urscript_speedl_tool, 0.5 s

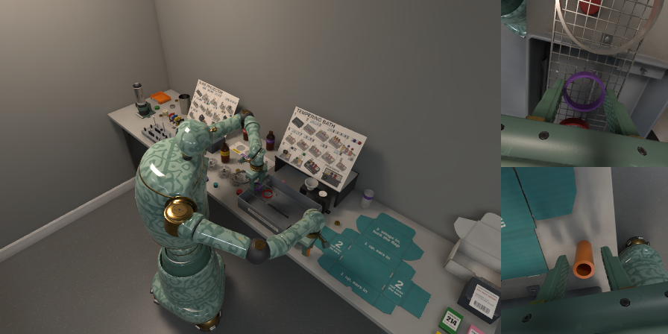R 262 1164 781, 0 100 0, -67 0 -75, 44. L 34 1080 1105, 0 100 0, 70 0 72, 52. Base. Camera 2008, 0 65 76, 100 0 0

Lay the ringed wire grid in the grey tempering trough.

speedl(in_tool([0.000, 0.000, 0.000, 0.00, 0.00, 0.00]), a=5) # right
rq_move(153) # right
speedl(in_tool([-0.059, -0.011, 0.005, 0.00, 0.00, 0.00]), a=5) # left
rq_move(157) # left
set_base([0.000, 0.000, 0.000])
